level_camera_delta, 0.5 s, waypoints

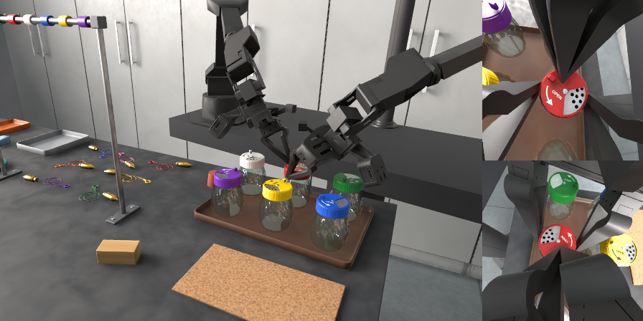R 96 264 639, 46 81 -35, -21 -28 -94, 0. L 119 286 631, -44 81 38, 65 0 76, 51. Camera 363, 1 39 92, 100 -2 0

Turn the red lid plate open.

R501500490471449522500 L500500499500499500490
